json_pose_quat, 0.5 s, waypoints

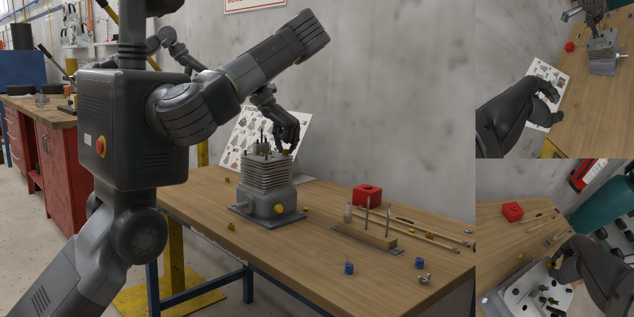R 456 -52 969, 0 1 -100, 40 -92 -1, 4, tips 13 33 124, 16 60 125, 7 44 66, -9 40 59, -21 40 53. L 408 363 1113, -1 0 -100, -75 67 0, 26, tips 15 -26 124, 24 -67 126, 7 -68 125, -10 -41 66, -21 -40 59. Base. Camera -352 -892 1233, 58 78 -24, 80 -60 -1
{"right": {"position": [0.456, -0.052, 0.969], "rotation": [0.003, -0.979, -0.206, -0.001], "gripper": 0.004, "thumb": [0.013, 0.033, 0.124], "index": [0.016, 0.060, 0.125], "middle": [0.007, 0.044, 0.066], "ring": [-0.009, 0.040, 0.059], "little": [-0.021, 0.040, 0.053]}, "left": {"position": [0.408, 0.363, 1.113], "rotation": [0.003, 0.409, -0.912, 0.001], "gripper": 0.026, "thumb": [0.015, -0.026, 0.124], "index": [0.024, -0.067, 0.126], "middle": [0.007, -0.068, 0.125], "ring": [-0.010, -0.041, 0.066], "little": [-0.021, -0.040, 0.059]}, "base": [0.000, 0.000, 0.000]}

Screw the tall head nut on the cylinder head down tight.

{"right": {"position": [0.457, -0.051, 0.969], "rotation": [0.000, -0.945, 0.328, -0.003], "gripper": 0.000, "thumb": [0.019, 0.049, 0.119], "index": [0.019, 0.046, 0.119], "middle": [0.007, 0.045, 0.063], "ring": [-0.010, 0.043, 0.056], "little": [-0.021, 0.042, 0.051]}, "left": {"position": [0.409, 0.363, 1.113], "rotation": [0.005, 0.412, -0.911, 0.002], "gripper": 0.027}}
